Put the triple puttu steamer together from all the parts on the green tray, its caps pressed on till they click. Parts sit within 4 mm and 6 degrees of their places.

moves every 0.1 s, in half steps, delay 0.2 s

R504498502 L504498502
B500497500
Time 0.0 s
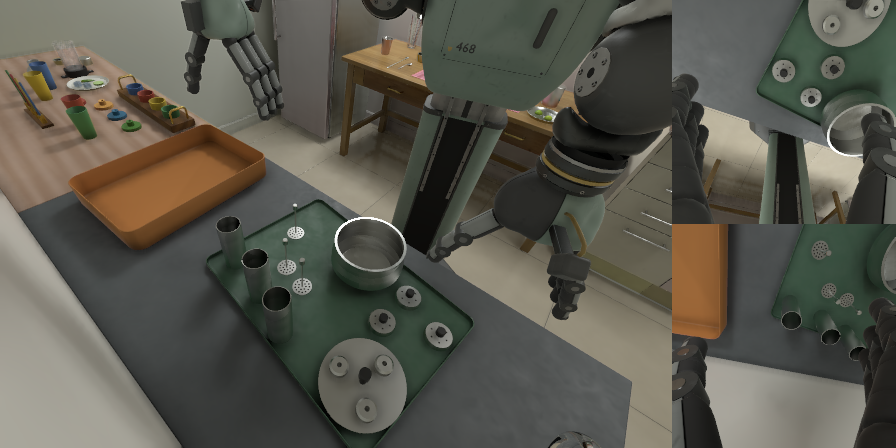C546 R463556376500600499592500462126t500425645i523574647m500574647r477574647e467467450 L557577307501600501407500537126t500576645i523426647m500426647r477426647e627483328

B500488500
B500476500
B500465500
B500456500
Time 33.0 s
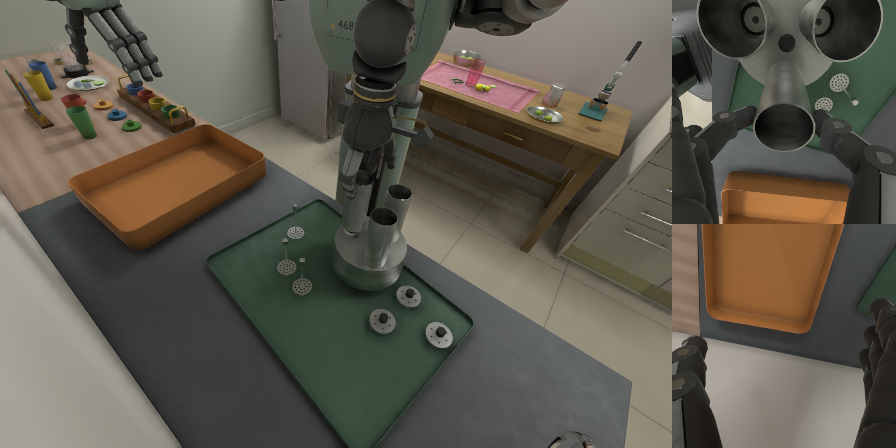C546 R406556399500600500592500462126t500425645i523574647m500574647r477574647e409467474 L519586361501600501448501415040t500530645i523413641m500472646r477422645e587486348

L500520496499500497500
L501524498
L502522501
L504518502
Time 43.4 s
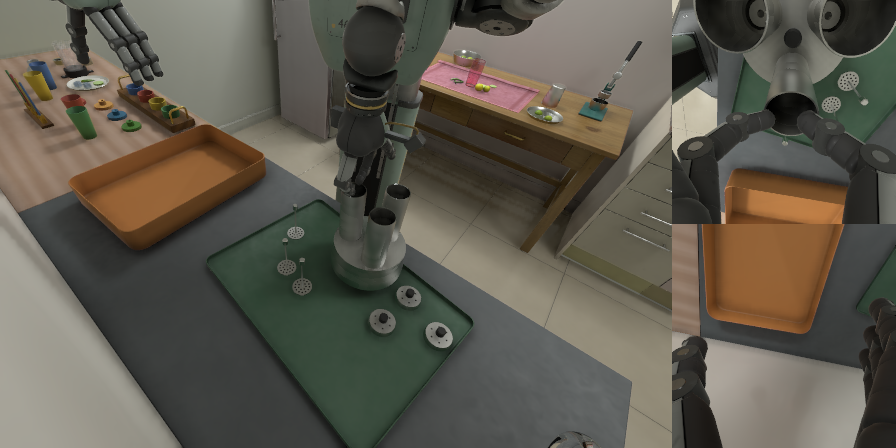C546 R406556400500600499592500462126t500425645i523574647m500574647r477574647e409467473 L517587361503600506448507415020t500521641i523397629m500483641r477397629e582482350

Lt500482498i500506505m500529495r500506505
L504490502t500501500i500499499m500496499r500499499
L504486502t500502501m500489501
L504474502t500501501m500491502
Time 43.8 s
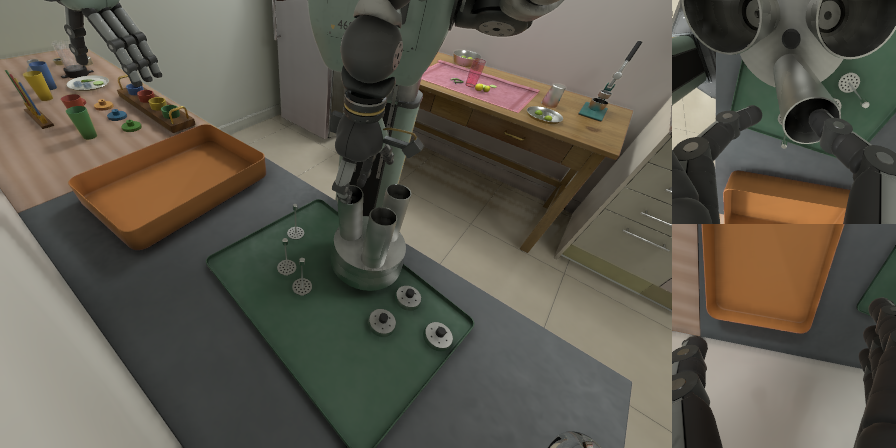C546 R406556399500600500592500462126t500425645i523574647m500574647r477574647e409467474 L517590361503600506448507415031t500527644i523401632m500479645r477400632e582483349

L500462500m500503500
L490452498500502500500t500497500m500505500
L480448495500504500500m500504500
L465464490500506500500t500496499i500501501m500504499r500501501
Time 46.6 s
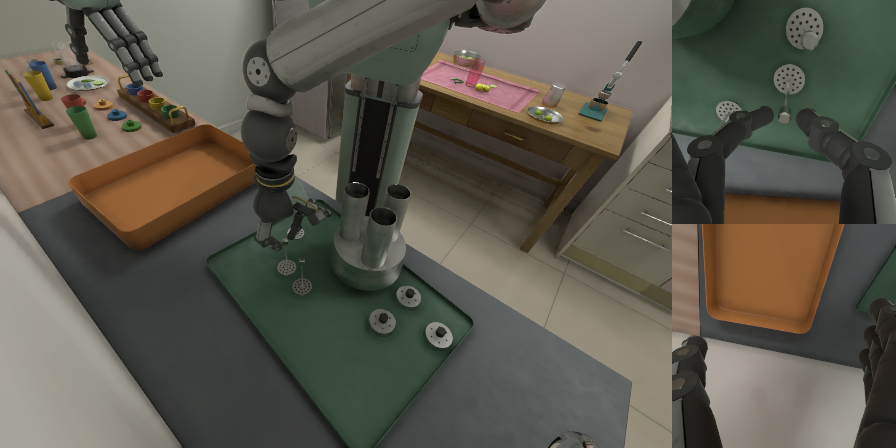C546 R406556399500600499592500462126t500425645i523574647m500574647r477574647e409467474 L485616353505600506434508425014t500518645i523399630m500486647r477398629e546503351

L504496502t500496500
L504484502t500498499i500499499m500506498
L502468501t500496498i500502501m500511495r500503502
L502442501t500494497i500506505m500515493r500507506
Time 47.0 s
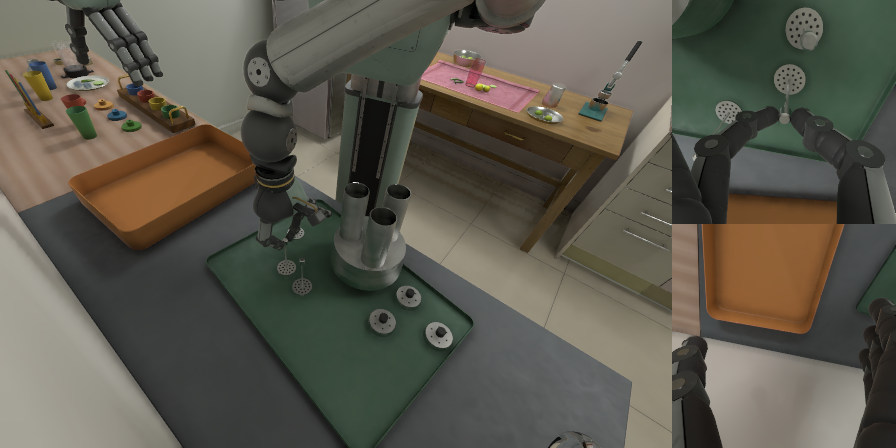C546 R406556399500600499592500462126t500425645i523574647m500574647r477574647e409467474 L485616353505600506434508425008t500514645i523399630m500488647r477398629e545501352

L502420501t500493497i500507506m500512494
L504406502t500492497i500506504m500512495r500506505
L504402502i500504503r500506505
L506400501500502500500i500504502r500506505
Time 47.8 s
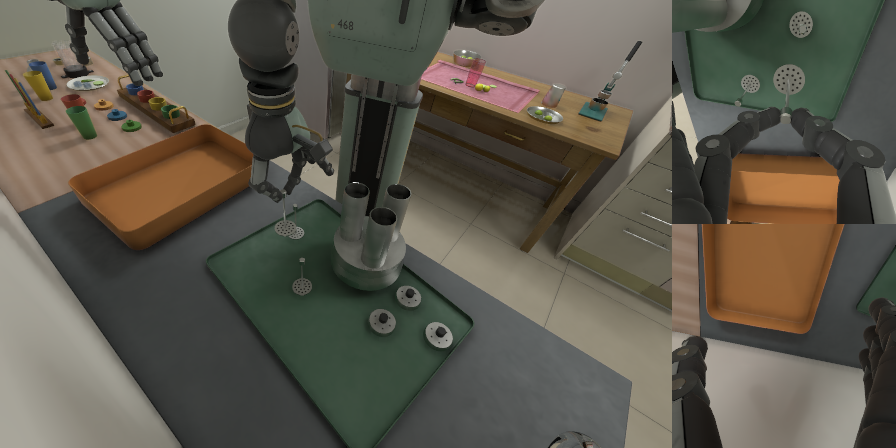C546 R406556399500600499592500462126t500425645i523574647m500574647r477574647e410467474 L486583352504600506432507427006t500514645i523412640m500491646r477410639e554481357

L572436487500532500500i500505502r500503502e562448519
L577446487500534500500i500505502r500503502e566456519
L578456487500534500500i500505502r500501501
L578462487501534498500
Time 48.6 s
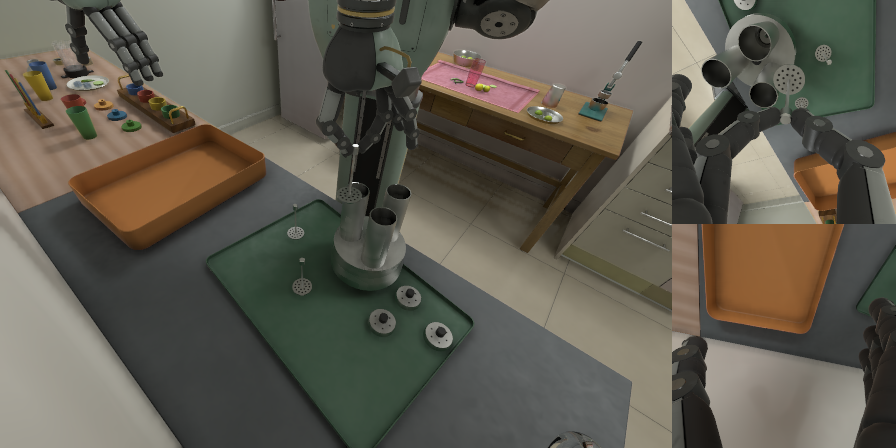C546 R406556399500600499592500462126t500425645i523574647m500574647r477574647e410467474 L515558346507600503407507464006t500514644i523422645m500491646r477413642e582462364

L543516493500518500500
L526526496501510498500
L512530499499504497500
L504522502498502499500
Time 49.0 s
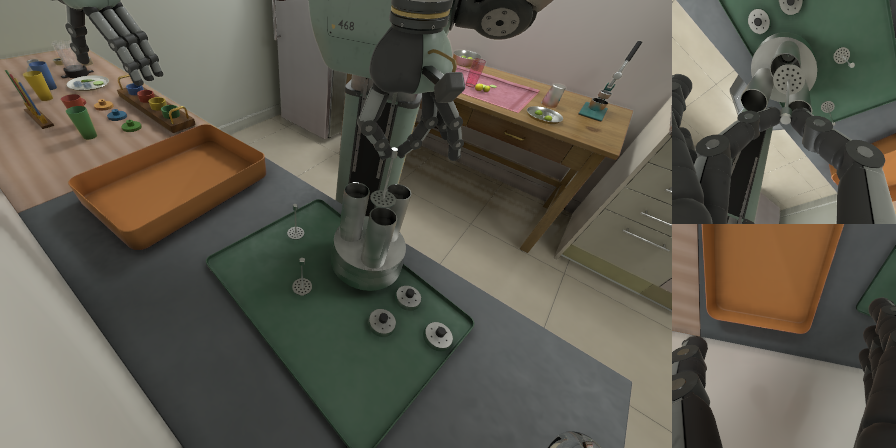C546 R406556399500600499592500462126t500425645i523574647m500574647r477574647e410467474 L528558344506600502402507483006t500514644i523422645m500491646r477412641e593462365

hold
hold
hold
L503508503499500502500e498500499
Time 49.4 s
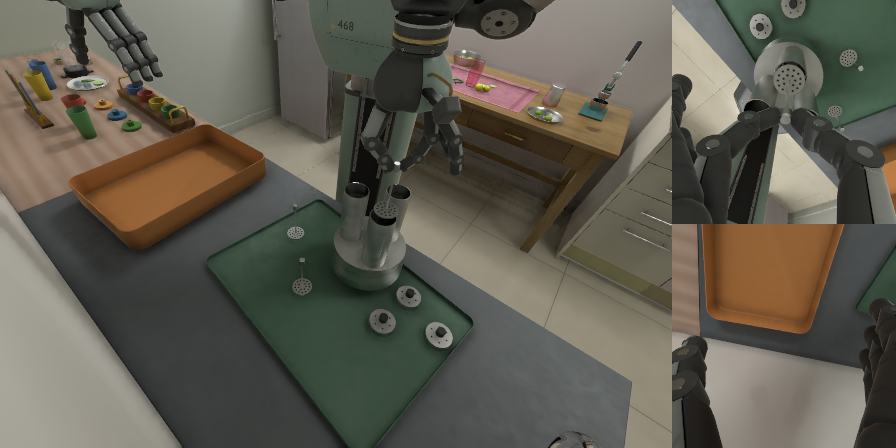C546 R406556399500600500592500462126t500425645i523574647m500574647r477574647e410467474 L529563344507600502401508486006t500514644i523422645m500491646r477412641e593463364

L502518505
L502526505
L503534503
L502554501e497542463
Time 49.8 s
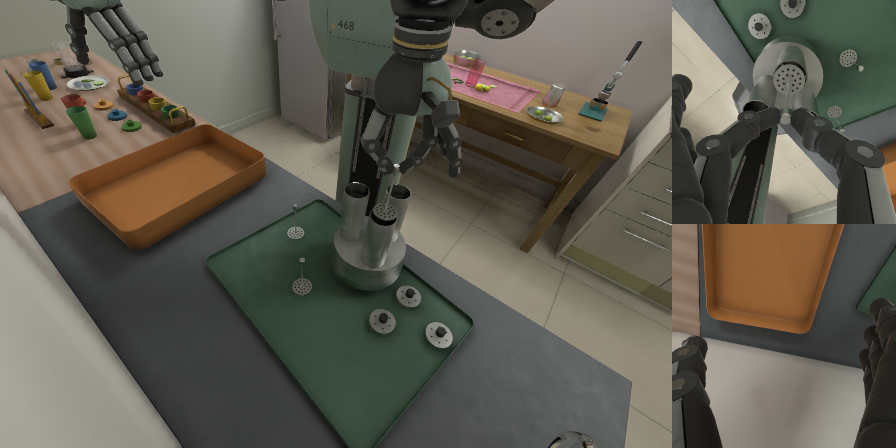C546 R406556399500600499592500462126t500425645i523574647m500574647r477574647e410467474 L529565344507600501401507486006t500514644i523422645m500491646r477412641e593463364

L502572501499500502500e492556455
L503572499
L502562501
L503544503
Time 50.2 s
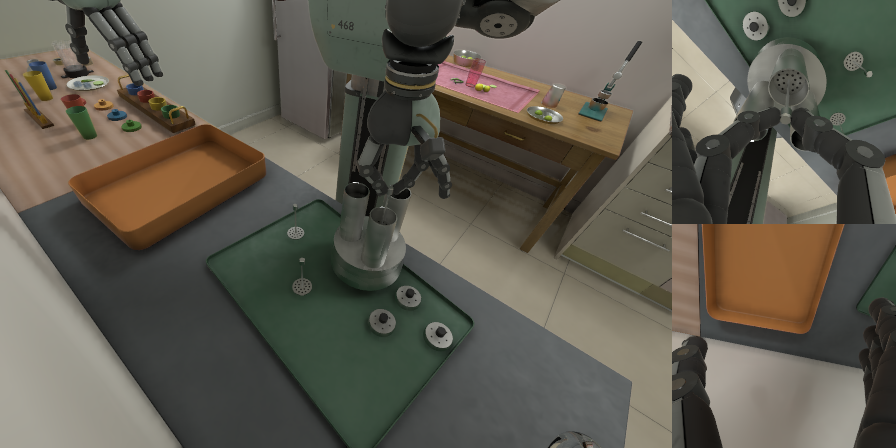C546 R406556399500600499592500462126t500425645i523574647m500574647r477574647e410467474 L529577344506600501401507486006t500514644i523422645m500491646r477412641e592471357

L503526503e494524484
L503510503e498516490
Le498508495
hold
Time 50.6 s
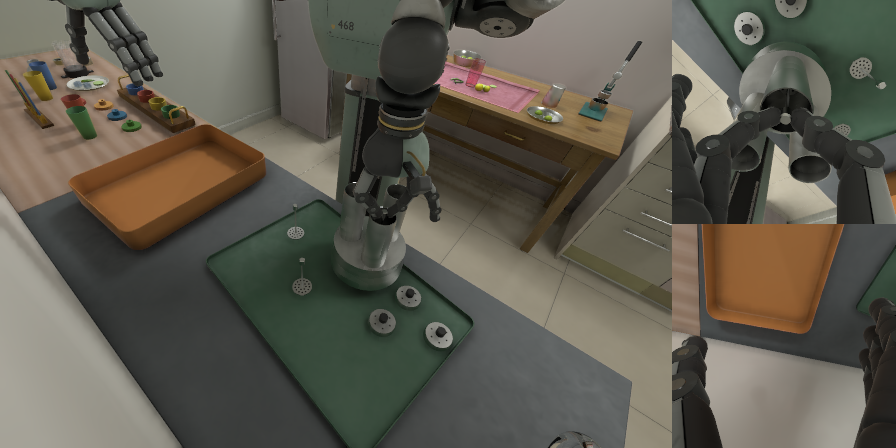C546 R406556399500600499592500462126t500425645i523574647m500574647r477574647e409467474 L529587344506600501401506486006t500514644i523422645m500491646r477412641e590478352

L502498501
Lt500494498m500509497
L502500501t500498499m500503499
Lt500501500m500500499r500499500
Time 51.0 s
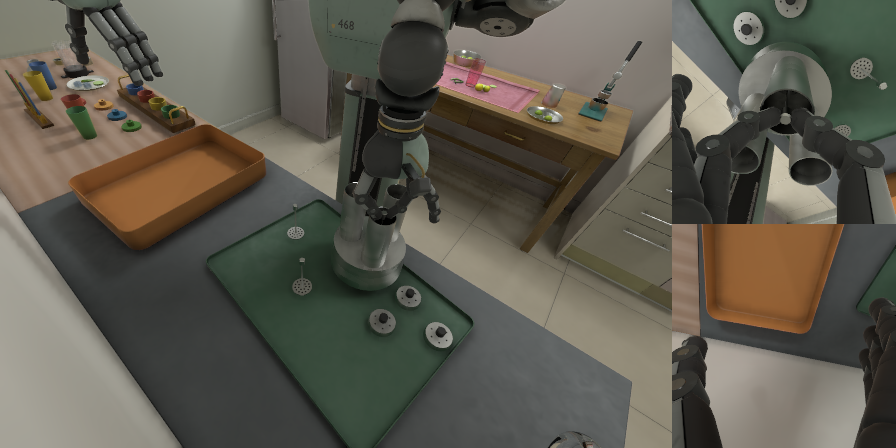C546 R406556399500600499592500462126t500425645i523574647m500574647r477574647e409467474 L529588344506600501401506486006t500514644i523422645m500491646r477412641e590478352

Lm500500499
Lt500501500m500499500
Lt500502500m500499500
Lt500504500m500497500r500501501
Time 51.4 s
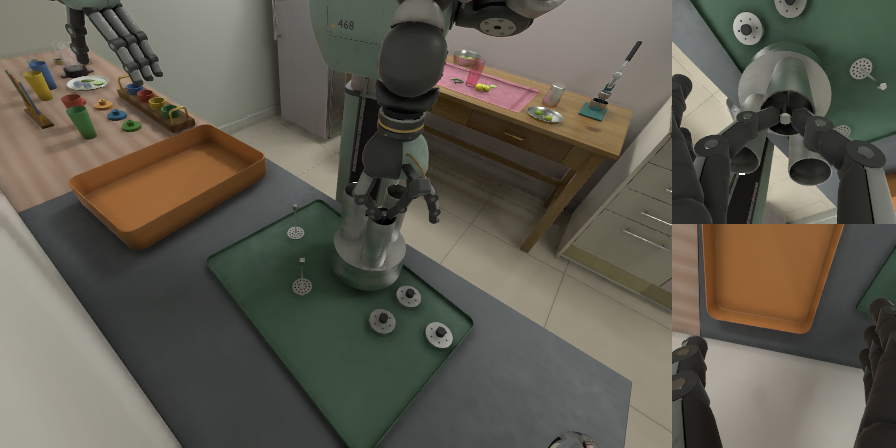C546 R406556399500600499592500462126t500425645i523574647m500574647r477574647e409467474 L529588344506600501401506486008t500515645i523422645m500489646r477413641e590479352

L502496501t500509500i500492496m500490500r500496497
L502490501t500514500i500486493m500484500r500491493
L502476501t500516501i500486492m500482501r500490493
L502464501t500515501i500487491m500484501
L494456493500504500500t500506501i500488491m500495501r500494496
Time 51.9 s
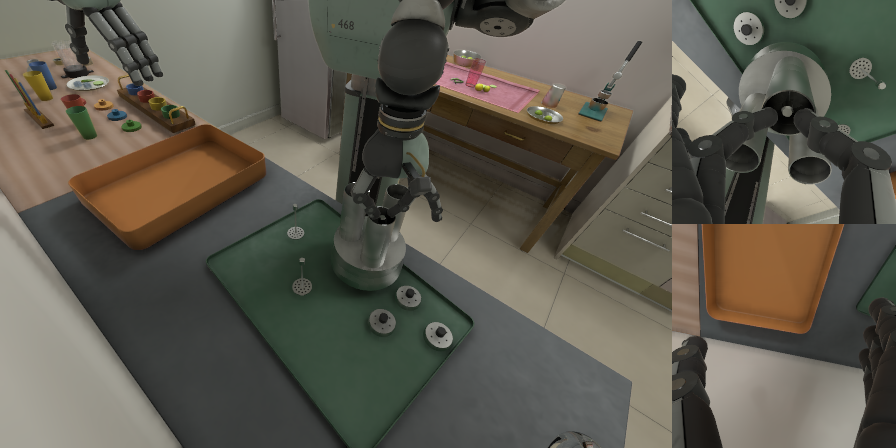C546 R406556399500600499592500462126t500425645i523574647m500574647r477574647e409467474 L529587344506600501401506486017t500519644i523415642m500484645r477411640e590478352

L485456484500512500500t500498500m500502500r500494494
L473466477500520500500t500495500i500494495m500505500
L462482472500524500500t500495500m500504500r500496496
L454498470500530500500r500496496
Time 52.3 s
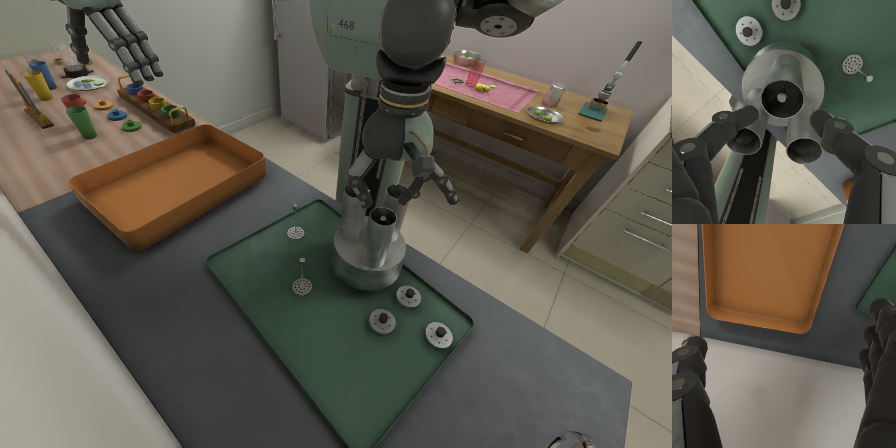C546 R406556399500600499592500462126t500425645i523574647m500574647r477574647e409467474 L527578342506600501401506490041t500531645i523400631m500472646r477401633e590474355

L447510476500534500500r500496496
L444520483500534500500
L445528495498534499500
L445538505498534499500r500494494e432516504
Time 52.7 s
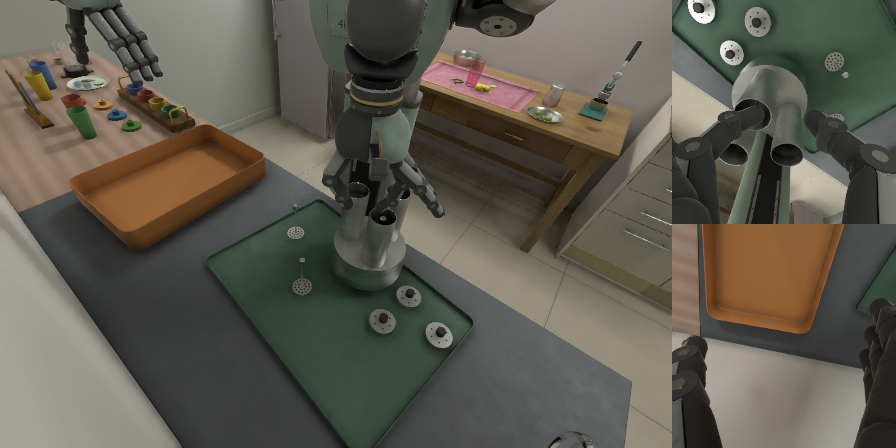C546 R406556399500600499592500462126t500425645i523574647m500574647r477574647e409467474 L516577336506600500401506512032t500526645i523398629m500476646r477402633e579474355

L443546514500534500500
L447560520500532500500r500496496
L452576522499528502500r500496496
L467584520499520502500
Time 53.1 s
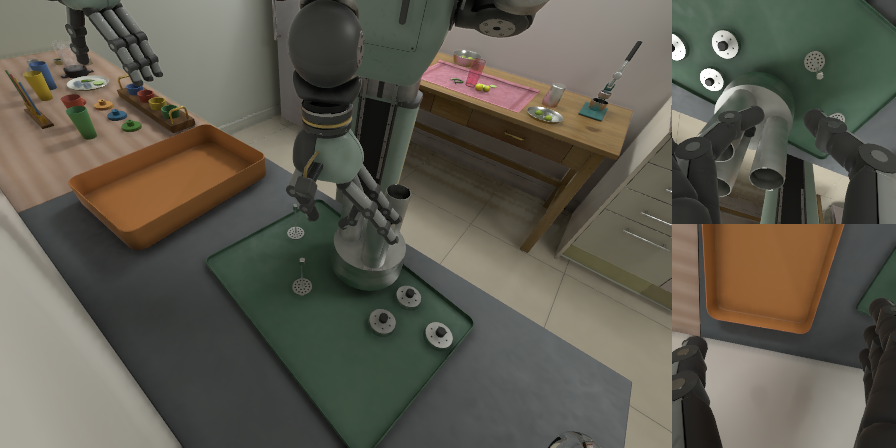C546 R406556399500600499592500462126t500425645i523574647m500574647r477574647e410467474 L503586336507600498408507537032t500526645i523398629m500476646r477401633e564477355

L482578516499512502500r500496496
L493564510e483558479
L501544503e493548481
L504524502
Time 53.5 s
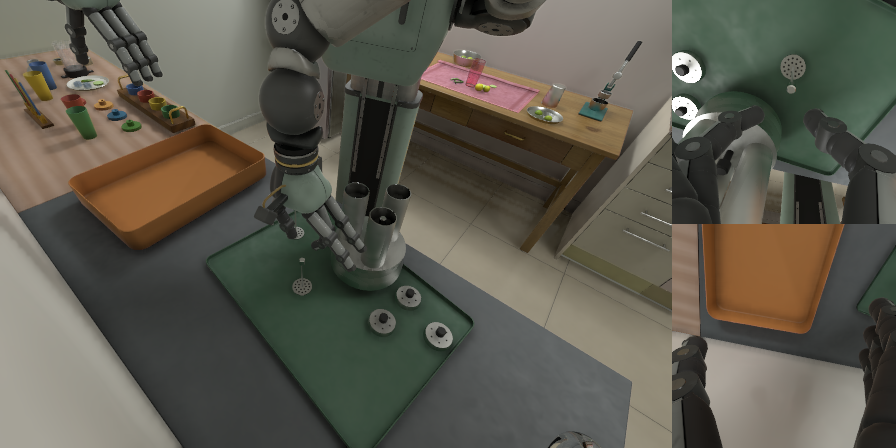C546 R406556399500600499592500462126t500425645i523574647m500574647r477574647e410467474 L495603341507600497415507552032t500526645i523398629m500476646r477402633e553488353

Lr500496496
hold
L502496501
Lr500494494
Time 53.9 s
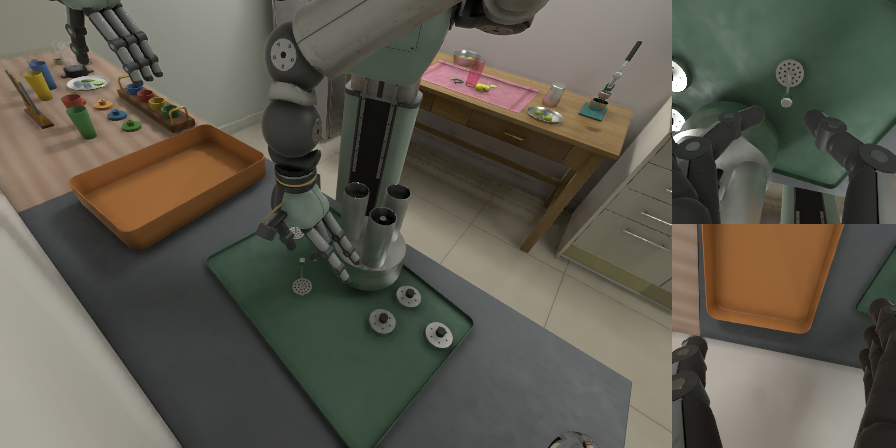C546 R406556399500600499592500462126t500425645i523574647m500574647r477574647e410467474 L495610341506600497415507552032t500526645i523398629m500476646r477402633e553494351

hold
L503506499t500497500m500503500r500495496
L503516499t500495500m500504500
L504526502m500504500
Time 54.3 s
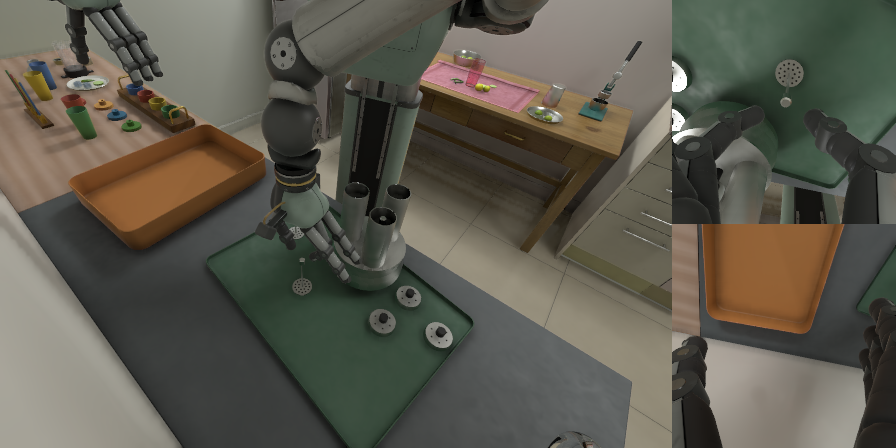C546 R406556399500600499592500462126t500425645i523574647m500574647r477574647e410467474 L495610341506600497415507552031t500525645i523398629m500476646r477400632e553494351

L504528502t500495500m500504500
L504524502t500495500m500504500e498532490
L502514501t500495500m500504500e502528490
Lt500495500m500504500e501520494
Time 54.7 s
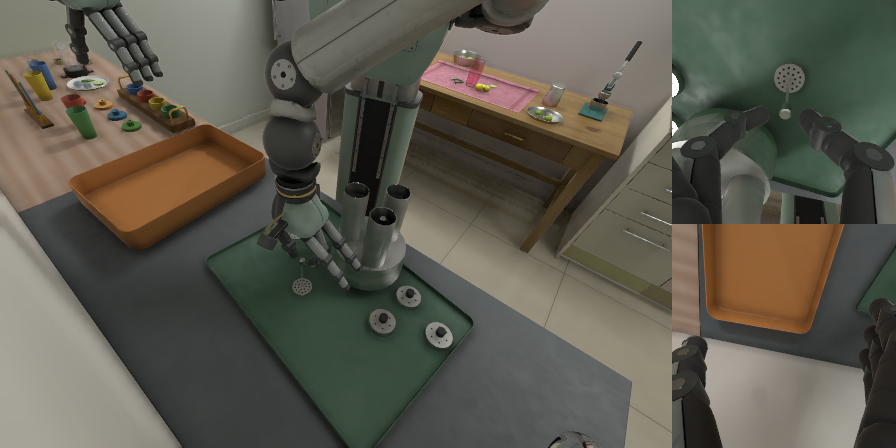C546 R406556399500600499592500462126t500425645i523574647m500574647r477574647e410467474 L495615341506600497415507552022t500520645i523398629m500481646r477397629e552497350

Lt500495500m500504500
Lt500495500m500504500
Lt500496500m500504500
L502490501t500499500m500502500
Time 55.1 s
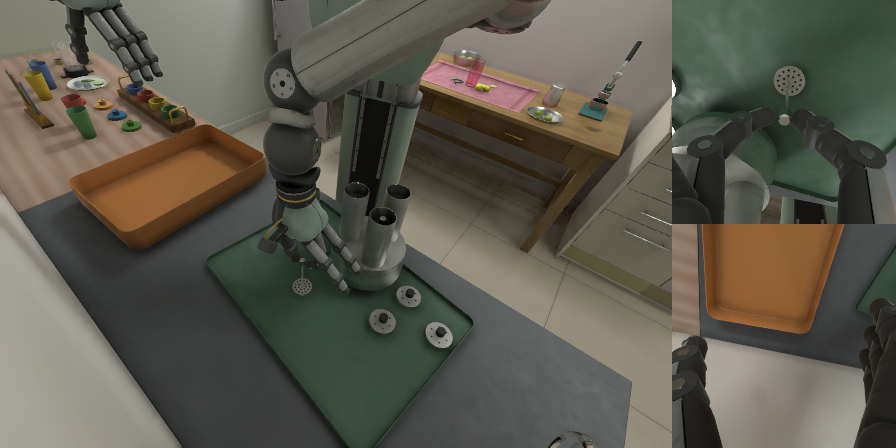C546 R406556399500600499592500462126t500425645i523574647m500574647r477574647e410467474 L495617341506600497415507552012t500515645i523398629m500485646r477397629e552501349

L502478501t500497499i500501501m500505498r500501501
L504456502t500494497i500504503m500509496r500504503
L504430502t500492497i500506505m500512495r500507506
L504412502i500506505r500506505
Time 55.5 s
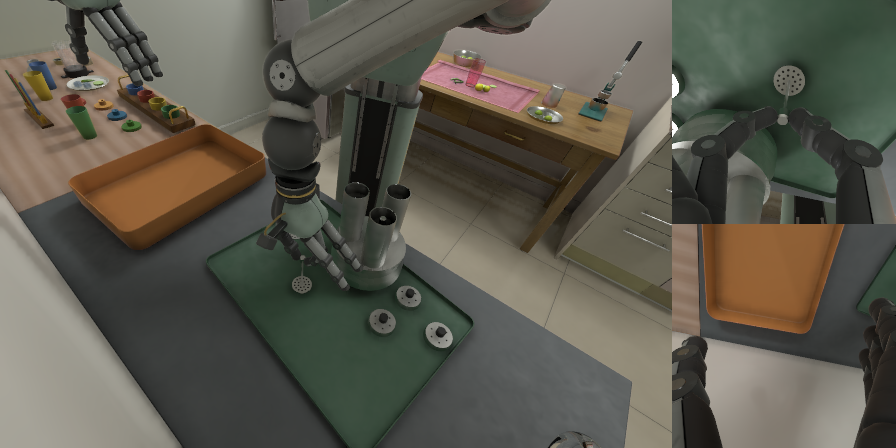C546 R406556399500600499592500462126t500425645i523574647m500574647r477574647e410467474 L495614341506600497415507552008t500513645i523398629m500488646r477398629e553500349

L502404501i500506505r500506505
L502400501i500507505r500506505
L502396501i500507504r500507505
L509400504i500507504
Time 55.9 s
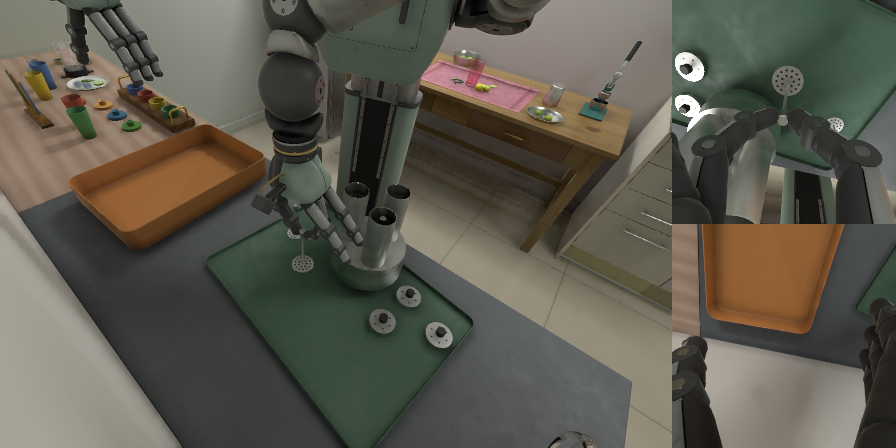C546 R406556399500600499592500462126t500425645i523574647m500574647r477574647e410467474 L495594341506600497415506552006t500512644i523405635m500488646r477405636e557489351

L518400508i500507504
L531410514e532440532
L547422522i500505503e545442532
L565434530i500505503
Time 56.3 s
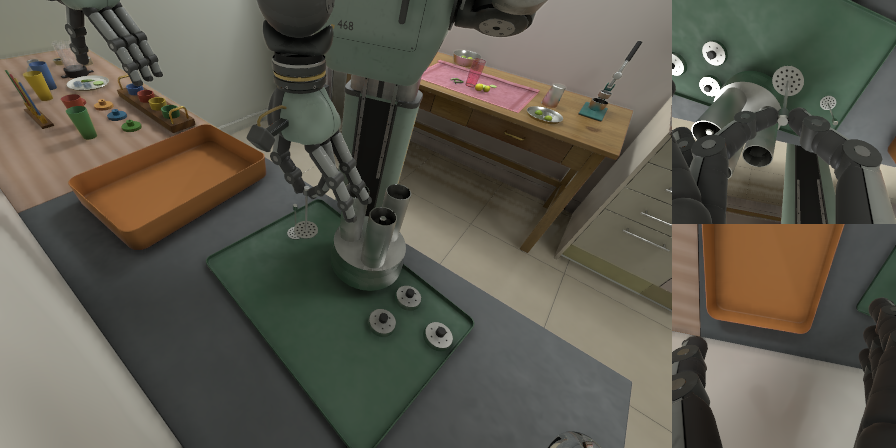C546 R406556399500600500592500462126t500425645i523574647m500574647r477574647e410467474 L497572342506600497415506552006t500512644i523414640m500488646r477414642e563477356

L578446536i500505503
L585460539i500505503
L591472542
L591482542
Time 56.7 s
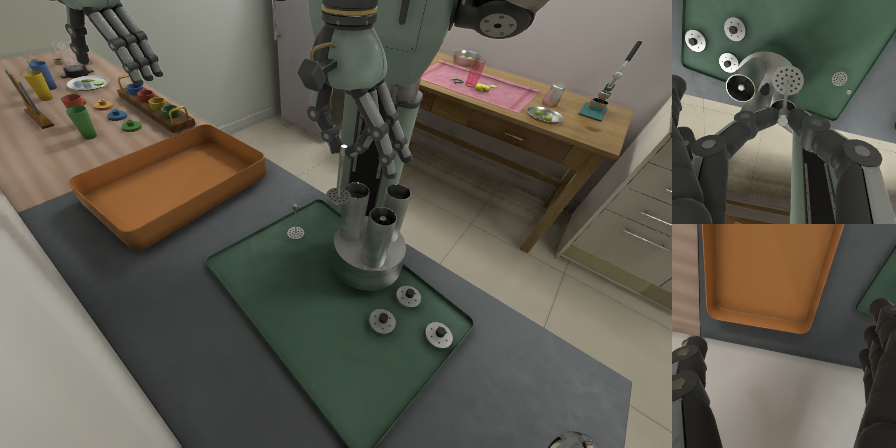C546 R406556399500600499592500462126t500425645i523574647m500574647r477574647e410467474 L511558348505600497415506552006t500512644i523419644m500488646r477414642e577466362

L590490543
L579504538
L558516527
L538528517e525510498
